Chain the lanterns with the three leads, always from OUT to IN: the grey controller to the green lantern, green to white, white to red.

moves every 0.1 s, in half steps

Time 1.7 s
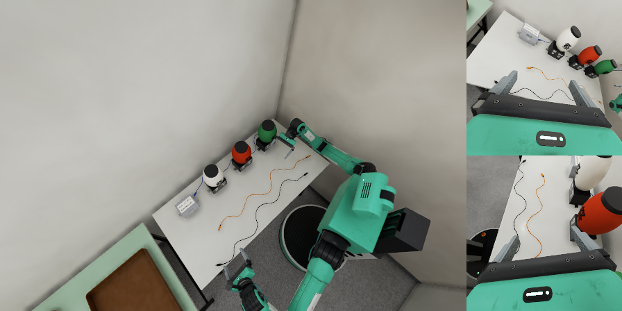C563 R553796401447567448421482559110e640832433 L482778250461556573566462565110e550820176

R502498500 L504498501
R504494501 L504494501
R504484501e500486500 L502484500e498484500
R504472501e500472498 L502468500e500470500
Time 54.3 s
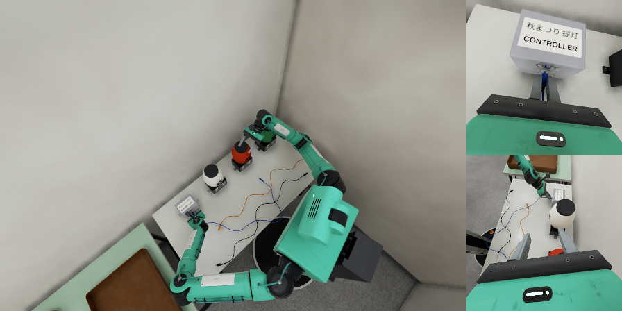C563 R499761391447567448421483559059e594791416 L409854320456575550575500566011e432753221

L488496512
L486496514
hold
L491496509502500502500
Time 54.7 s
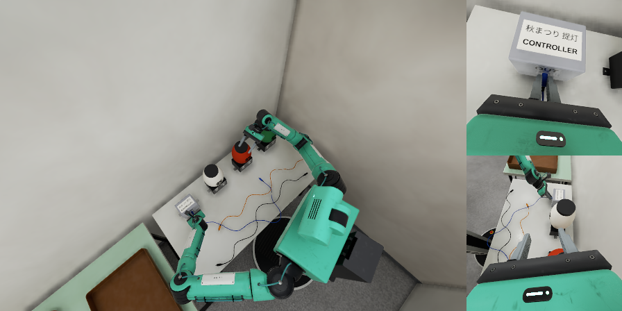C563 R500761391447567448421483559059e594791416 L408854321456575550575500566011e432753222

hold
hold
L495496503
L500496500
L502496498
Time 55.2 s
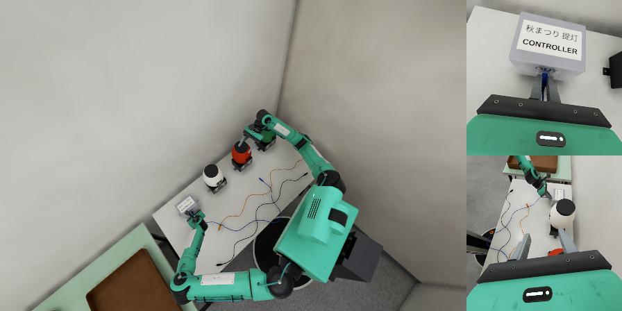C563 R499761391447567448421483559059e594791416 L408854321456575550575500566011e432753222

L505496497
hold
hold
L502496498500500500540
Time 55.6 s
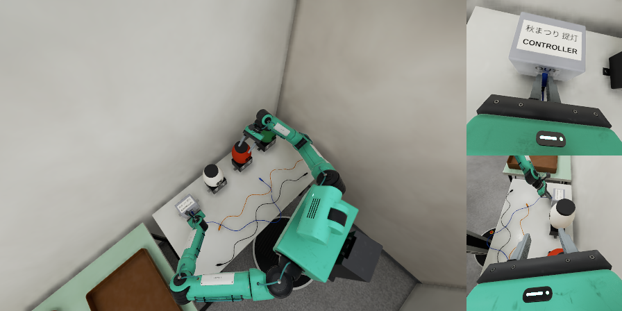C563 R499761391447567448421483559059e594791416 L408854321456574550575500566013e432753221

L502496500500500500540
L500496500500500500535
hold
hold
hold
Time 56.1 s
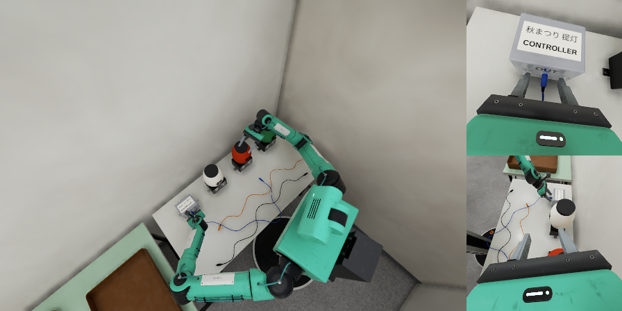C563 R499761391447567448421483559059e594791416 L408854321456574550575500566058e432753221

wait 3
R499498494500500502500
R496498487497498504500e498500500
R491496478495496507500e502500500
R486494472493494509500e502500500 L502498498
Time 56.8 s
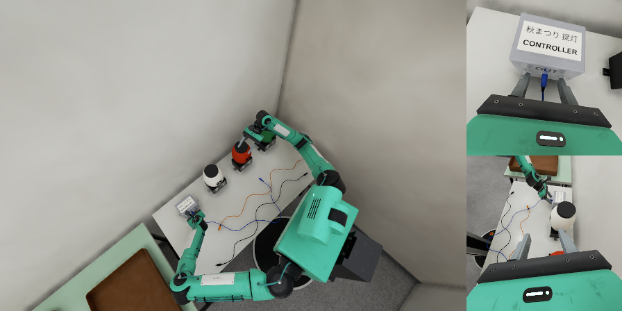C563 R498761389446564446421482558059e595791416 L408854321456574550575500566058e432753221

R483496463490492513500e502500500
R481494455488492514500e506502501
R478492448483492516500e508500501
R476490444481492519500e508502499
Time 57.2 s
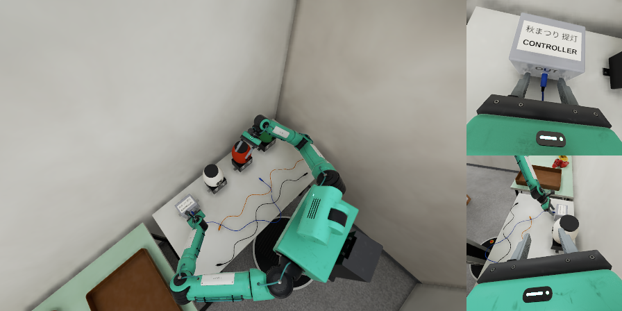C563 R494760380444554437419479555059e596791416 L408854321456574550575500566058e432753221

R477490440477494521500e510504498
R477490438473494520500e512504500
R477488438471496520500e512502500
R477488440469500519500e512502500
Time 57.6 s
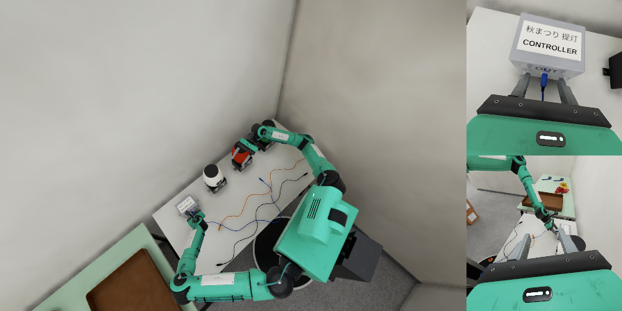C563 R488758368440533427420478556059e599791416 L408854321456574550575500566058e432753221

R476488446465504517500e514502498
R477490452461508516500e516502498
R476494462459512514500e516502498
R476500472460518510500e516504498
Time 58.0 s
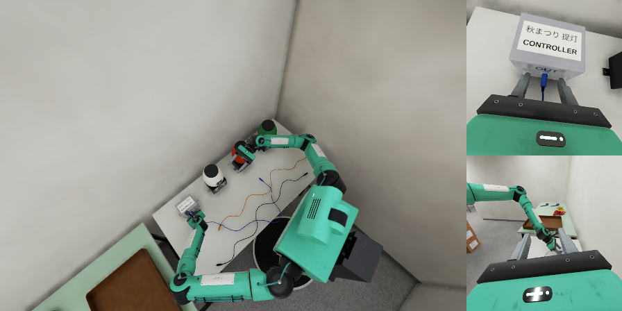C563 R483756359435509425424484563059e603791417 L408854321456574550575500566058e432753221

R474510486459524506500e518504499
R474522496459528502500e520504499
R476536508460534496500e518502499
R477552521463538488500e520502499
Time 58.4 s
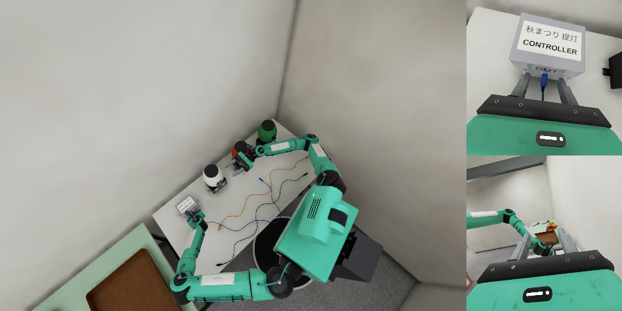C563 R477761357420485441440506580059e607791417 L408854321456574550575500566058e432753221

R481568529468542483500
R488586537473546478500e520500499
R500604540476546472500e522500499
R512620542479546466500e520500499
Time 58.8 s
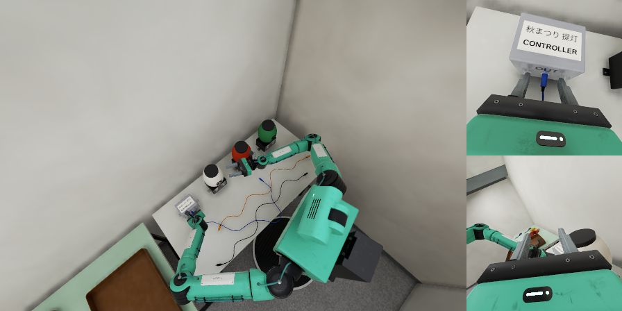C563 R474779364404490472471532590059e612791416 L408854321456574550575500566058e432753221

R526626542485548463500e518498499
R540634543490546458500e518496501
R555636539495542455500e516496500
R569636535497540453500e516496500
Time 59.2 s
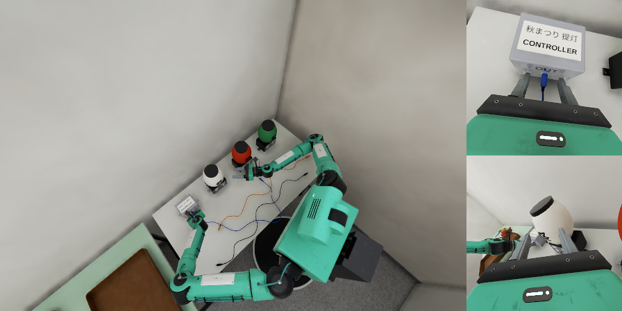C563 R482808373402518505512542590059e617791416 L408854321456574550575500566058e432753221

R581630529501536454500e514496500
R589620524503532452500e512496500
R594610521505528452500e510496500
R597596517505526454500e510496500
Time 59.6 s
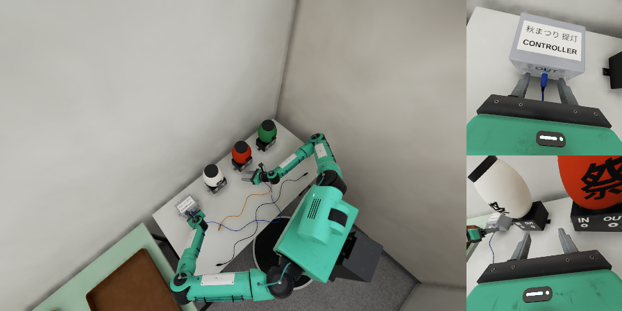C563 R500834379417549527545530584059e621790416 L408854321456574550575500566058e432753221

R595582513506522458500e508498499
R590566508506518462500e508498499
R580554506505514466500e506498501
R570542505507510471500e504498501
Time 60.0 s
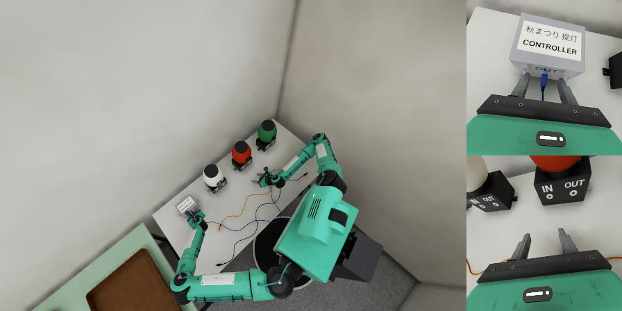C563 R519849381438568539562512578059e623789416 L408854321456574550575500566058e432753221

R558532503506508477500e502500500
R542520500503506482500
R529512498502504488500
R514504500
